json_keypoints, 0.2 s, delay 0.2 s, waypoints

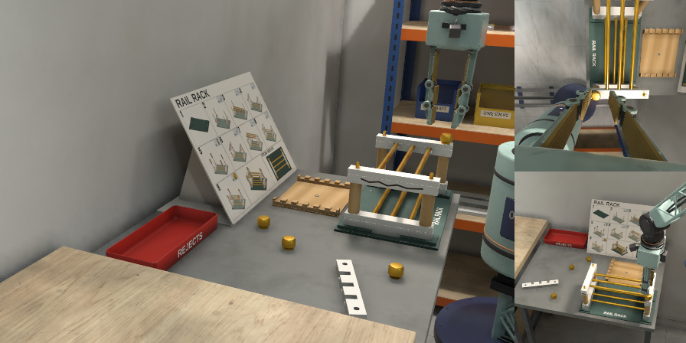R 410 -146 1010, 2 -1 -100, 23 -97 1, 45. Base. Camera 1700 452 1316, -69 -65 -32, -69 72 3
{"arm": {"points": [407.4, -144.5, 1130.0, 402.3, -113.9, 1009.6, 417.0, -177.4, 1010.5]}, "base": [0.0, 0.0, 0.000]}

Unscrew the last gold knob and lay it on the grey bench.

{"arm": {"points": [395.4, -139.7, 1121.0, 390.0, -108.1, 1000.9, 400.9, -172.3, 1001.2]}, "base": [0.1, -0.4, 0.000]}
